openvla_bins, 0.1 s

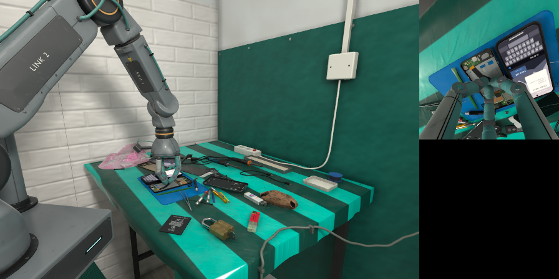R -147 137 752, 1 98 22, 40 -20 90, 5, tips 0 -10 148, 9 5 147, -8 5 147. Camera 1077, -1 -97 -22

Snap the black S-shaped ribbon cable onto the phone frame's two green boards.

128 126 128 128 128 128 9 128 128 128 127 127 128 128 128 128
